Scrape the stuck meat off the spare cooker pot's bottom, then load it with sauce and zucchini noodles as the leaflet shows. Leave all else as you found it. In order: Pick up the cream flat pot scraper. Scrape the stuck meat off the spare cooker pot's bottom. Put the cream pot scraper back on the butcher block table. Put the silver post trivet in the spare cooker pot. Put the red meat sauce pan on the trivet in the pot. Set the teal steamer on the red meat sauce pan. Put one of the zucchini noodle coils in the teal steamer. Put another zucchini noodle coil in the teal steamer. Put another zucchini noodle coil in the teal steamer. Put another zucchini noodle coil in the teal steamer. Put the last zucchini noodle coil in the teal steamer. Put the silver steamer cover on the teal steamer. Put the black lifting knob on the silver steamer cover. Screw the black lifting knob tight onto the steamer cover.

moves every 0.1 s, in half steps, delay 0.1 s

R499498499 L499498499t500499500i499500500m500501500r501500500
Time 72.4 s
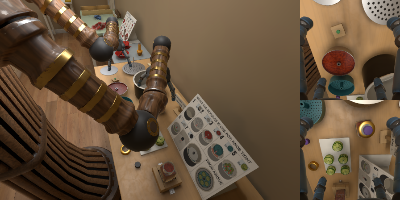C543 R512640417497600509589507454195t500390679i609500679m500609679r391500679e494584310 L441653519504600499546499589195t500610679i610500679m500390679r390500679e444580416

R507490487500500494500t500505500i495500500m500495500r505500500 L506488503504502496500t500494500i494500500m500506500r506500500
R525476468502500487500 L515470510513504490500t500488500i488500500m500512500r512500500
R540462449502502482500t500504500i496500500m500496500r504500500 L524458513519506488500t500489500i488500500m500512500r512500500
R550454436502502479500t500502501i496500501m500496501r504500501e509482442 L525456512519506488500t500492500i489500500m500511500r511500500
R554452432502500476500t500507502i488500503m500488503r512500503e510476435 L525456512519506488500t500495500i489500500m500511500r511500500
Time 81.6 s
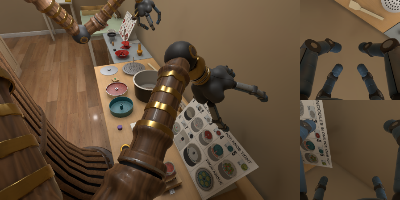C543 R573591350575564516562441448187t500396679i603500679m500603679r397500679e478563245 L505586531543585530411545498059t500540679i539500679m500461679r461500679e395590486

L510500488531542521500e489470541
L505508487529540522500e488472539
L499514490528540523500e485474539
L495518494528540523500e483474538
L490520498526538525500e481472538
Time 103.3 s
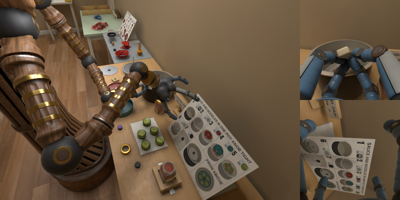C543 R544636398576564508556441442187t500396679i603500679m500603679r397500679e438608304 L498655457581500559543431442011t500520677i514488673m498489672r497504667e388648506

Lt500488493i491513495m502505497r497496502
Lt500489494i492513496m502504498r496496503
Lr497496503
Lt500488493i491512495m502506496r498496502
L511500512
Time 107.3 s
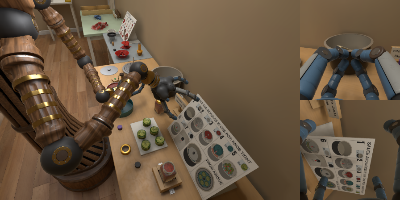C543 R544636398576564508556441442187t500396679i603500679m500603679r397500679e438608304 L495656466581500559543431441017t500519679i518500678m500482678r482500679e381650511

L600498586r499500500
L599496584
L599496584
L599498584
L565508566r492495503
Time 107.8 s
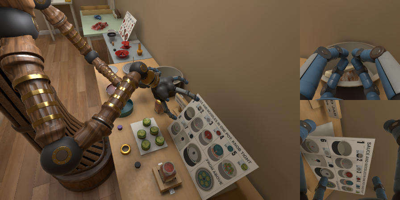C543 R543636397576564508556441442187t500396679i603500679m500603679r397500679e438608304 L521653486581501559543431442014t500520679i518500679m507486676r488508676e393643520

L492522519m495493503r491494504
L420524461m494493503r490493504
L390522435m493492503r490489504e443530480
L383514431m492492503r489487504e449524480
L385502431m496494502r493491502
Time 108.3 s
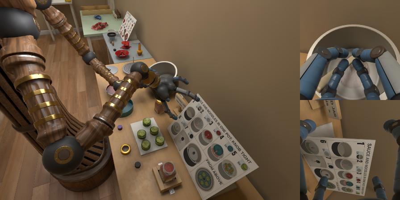C543 R544637398576564508556441442187t500396679i603500679m500603679r397500679e439609304 L509656481581504559544430443019t500519679i518500679m499481679r480500679e385647519

L387498432m501500500r498497501
L388498434m503503499r502502499
L409498446r505505499
L452498473m502502499
L485500493r503502499
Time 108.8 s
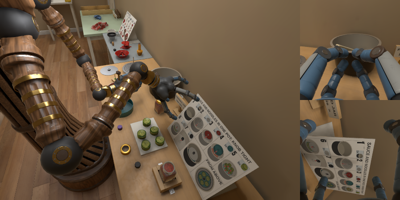C543 R544636398576564508556441442187t500396679i603500679m500603679r397500679e438608304 L483656465581500558542431441019t500519679i518500679m499480679r479499680e375651515

hold
hold
hold
hold
L496498499
hold
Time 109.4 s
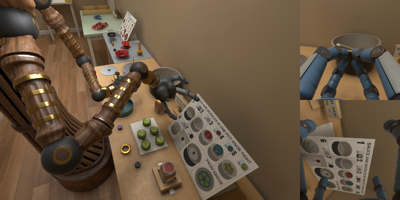C543 R544636398576564508556441442187t500396679i603500679m500603679r397500679e438608304 L482656465581500559543431441019t500519679i518500679m500481679r481500679e374652514

hold
hold
L537498537
L579498570
L596498587
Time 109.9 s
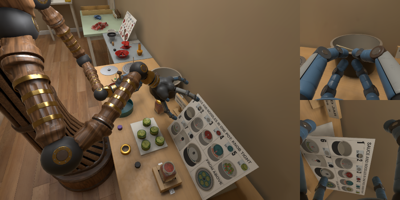C543 R544636398576564508556441442187t500396679i603500679m500603679r397500679e438608304 L491656472580500559543431441019t500519679i518500679m500481679r481500679e377650517

L595500583
L593498582
L591496581
L593500585r496497502
L584504580r490495504
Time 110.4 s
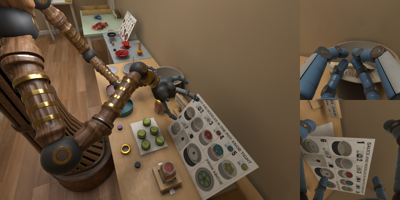C543 R543636397576564508556441442187t500396679i603500679m500603679r397500679e438608304 L513655490581500559542431442019t500520679i518500679m501481679r491508675e385646524

L524514546m499500500r487489505
L443522475r487489505
L391522436m495497501r488492504
L378516424t500499500m494496502r488491504
L379502426m494496502r493493502
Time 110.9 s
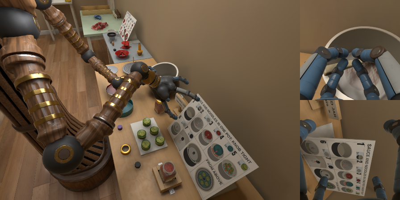C543 R544637398576564508556441442187t500396679i603500679m500603679r397500679e439609304 L505656488581504558544430443017t500519679i518500679m501482678r479500680e381647526

L381498427m499499501r497495501
L383498431m501500500r504501499
L399500440r506504498
L475498495r506504498e492504491
L555498552e505496512
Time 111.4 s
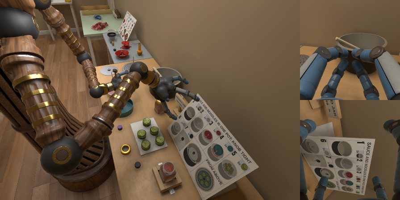C543 R544636398576564508556441442187t500396679i603500679m500603679r397500679e438608304 L477656470582500558542431441018t500519679i518500679m499481679r479498680e373650523

L593500582e516488524
L598500586e523484528
L596498585e528482529
L594496583e533480529
L596498585r498500501e539478528
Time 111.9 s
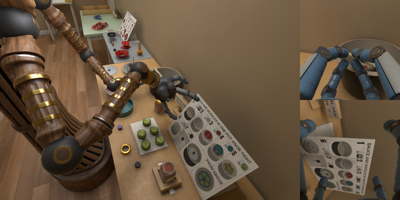C543 R544636398576564508556441442187t500396679i603500679m500603679r397500679e438608304 L502656492580500560543431442018t500519679i518500679m500481679r485501677e377647528

L585500576
L526510538r484495507
L474512506r481494507
L505504504500500500500r481494507 B500500500
Lr479493508
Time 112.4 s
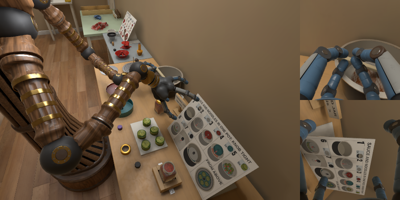C543 R544637398576564508556441442187t500396679i603500679m500603679r397500679e438608304 L508655498582504557543429444020t500521680i518500679m500481679r492507674e379645533

Lr479492507
L494508495r484491504
Lr486490503
Lr487489503
L497504492497496500500t500506499i506500500m500495499r482488502
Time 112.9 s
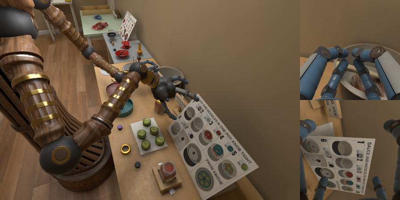C543 R543636397576564508556441442187t500396679i603500679m500603679r397500679e438608303 L513653502582505557542428445018t500519679i518500679m500481679r480504679e380644534

L495488485483492504500t500511499i512500500m500489499r475488501
L494476482475488505500t500516500i516500500m500484500r469490499
L495466485472486502500t500512501i514500501m500486501r475495499
L492470488470486501500r499505500
L492484491469486502500r511508500
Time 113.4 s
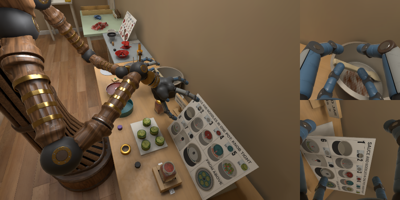C543 R544637397576564508556441442187t500396679i603500679m500603679r397500679e438608303 L512648498576521561549420465051t500535679i535500679m500465679r448491679e381646526

L495494490469488502500i501500500r514507500
L495498490467488501500
L495496490466488503500
R497498500 L495496490468488504500
L497496492468486504500
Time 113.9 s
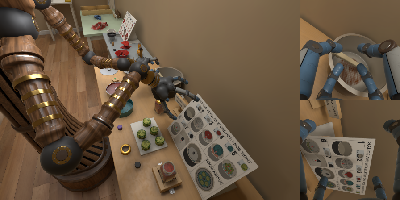C543 R543636398576564508556441442187t500396679i603500679m500603679r397500679e438608303 L511648495568542560554416498054t500536679i537500679m500463679r463500679e386647518

L497496492466486503500
L495498490466488503500
L495498490468488504500
L495496490468488504500
L495496493468488504500
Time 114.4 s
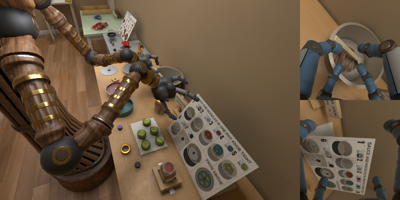C543 R543636397576564508556441442187t500396679i603500679m500603679r397500679e438608303 L510648492559562552555422530054t500536679i537500679m500463679r463500679e392645515

L495498493466488505500
L497498492465486504500
L497496492466486503500
L495496493468488504500
L495498493468488504500
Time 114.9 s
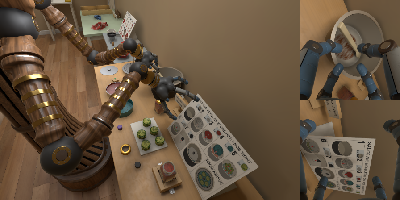C543 R543636397576564508556441442187t500396679i603500679m500603679r397500679e438608303 L510648489551578537551438559054t500536679i537500679m500463679r463500679e396643513

L495500493466488503500
L495498493466488503500
L495498493468488504500
L495504493466488505500
L495514493465488504500
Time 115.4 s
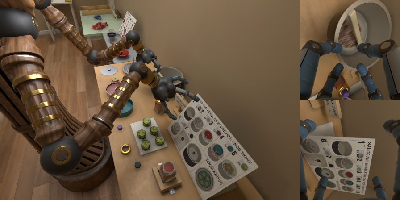C543 R543636397576564508556441442187t500396679i603500679m500603679r397500679e438608303 L509649486545588516545462581054t500536679i537500679m500463679r463500679e397643513

L495520496466488503500
L495522496466486503500
L494522495466486503500
L495522493468488504500
L495516496476492503500
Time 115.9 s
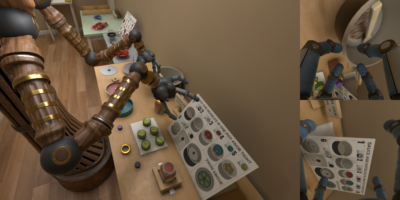C543 R543636397576564508556441442187t500396679i603500679m500603679r397500679e438608303 L508655483542591493534492594054t500536679i537500679m500463679r463500679e393645511

L496506499
hold
L497498500498500499500
hold
hold
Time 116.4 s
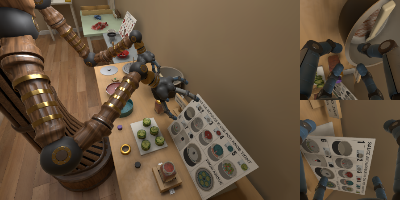C543 R543636397576564508556441442187t500396679i603500679m500603679r397500679e438608303 L508657482541590486532500595054t500536679i537500679m500463679r463500679e391646511

hold
hold
L500500503
hold
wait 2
Le505496510
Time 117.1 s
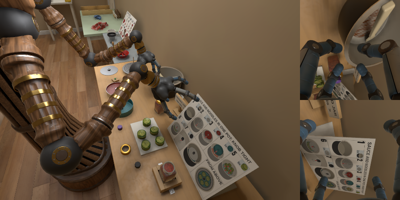C543 R543636397576564508556441442187t500396679i603500679m500603679r397500679e438608303 L508657483541590486532500595054t500536679i537500679m500463679r463500679e391646511

Le506492524
Le508490533
Le507488538
Le509486539
Le510484540
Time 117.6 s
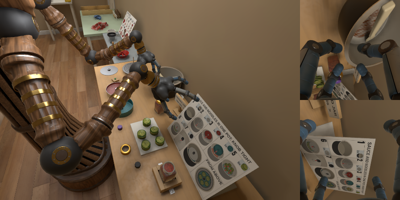C543 R543636397576564508556441442187t500396679i603500679m500603679r397500679e438608303 L508657483541590487532499595054t500536679i537500679m500463679r463500679e391645517

Le510484543
Le512482544
Le512478544
Le512476547
Le515474550
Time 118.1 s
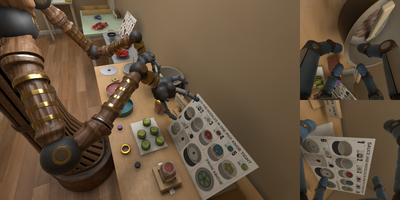C543 R543636397576564508556441442187t500396679i603500679m500603679r397500679e437608303 L508657483541590487532499595054t500536679i537500679m500463679r463500679e394639531

Le515472550
L497496500e517466551
Le517464551
Le518462552
Le520458551
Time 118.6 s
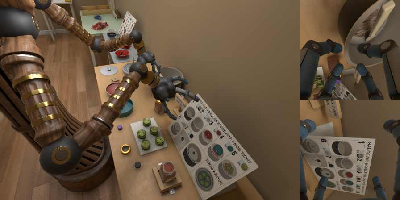C543 R543636397576564508556441442187t500396679i603500679m500603679r397500679e437608303 L508657482541590487532499595054t500536679i537500679m500463679r463500679e396633542

Le520454551
Le521452549
Le522450548
Le524446546
Le523442544
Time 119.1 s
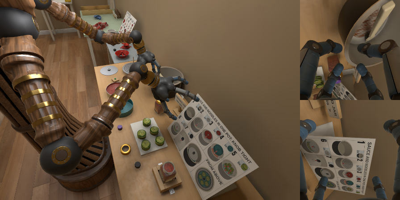C543 R543636397576564508556441442187t500396679i603500679m500603679r397500679e437608303 L508657482541590487532499595054t500536679i537500679m500463679r463500679e401621556

Le524440539
Le526438538
Le525438535
Le527436531
Le526432528
